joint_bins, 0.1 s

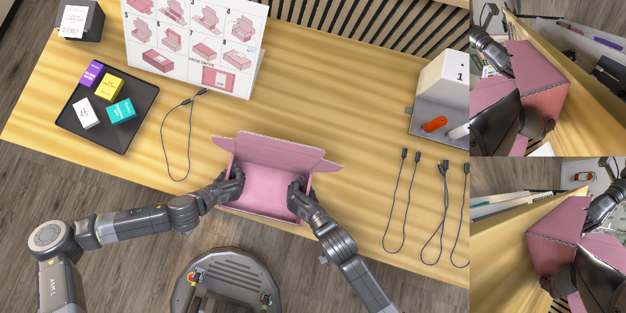R joints 36 39 -53 105 41 -44 -62, 518 -110 886, 78 -7 -62, -5 98 -18, 8, tips 16 33 123, 21 57 124, 4 55 124, -12 53 122, -28 55 109. L joints 45 45 -69 112 23 -43 -30, 495 115 887, 77 18 -61, -9 98 17, 6, tips 15 -36 124, 22 -57 126, 3 -56 125, -12 -54 121, -28 -53 109. Torso joints 344. Base. Camera 343 41 1823, 22 8 -97, 29 -96 -1

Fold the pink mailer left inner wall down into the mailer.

128 128 128 128 128 128 128 0 128 128 128 128 128 128 128 128 128 128 128 128 128 128 128 128 128 128 128 128 127 128 0 128 128 128 128 128 128 128 128 128 128 128 128 128 128 128 128 129 150 121
